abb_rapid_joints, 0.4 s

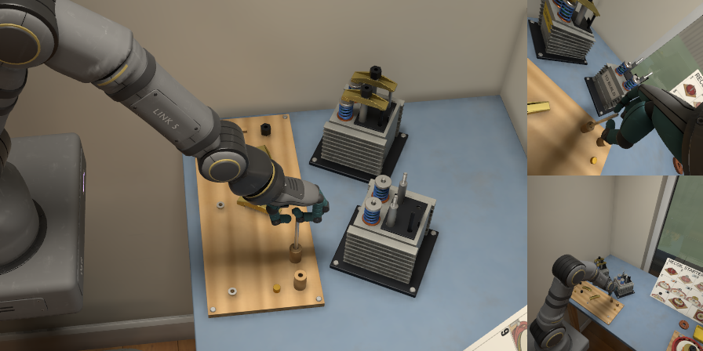R joints 11 21 8 125 -8 -3 3, 493 -8 97, 0 0 -100, 100 0 0, 8, tips 15 24 90, 15 54 92, 5 36 62. Torso joints 579. Base. Camera 355 -720 1071, 8 64 -77, 99 -12 0
MoveAbsJ [11.0,20.9,7.7,125.1,-7.6,-2.9,2.9], vmax, fine, tool0;
g_MoveTo 8.3;
Set_thumb [14.7,24.4,90.4];
Set_index [14.7,54.3,91.6];
Set_middle [5.4,36.2,62.2];
Set_torso [579.2];
Set_base [0.0,0.0,0.0];

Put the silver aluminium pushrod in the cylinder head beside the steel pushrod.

g_MoveTo 0.8;
Set_thumb [14.7,29.4,90.4];
Set_index [15.1,47.3,91.7];
Set_middle [5.4,36.3,62.3];
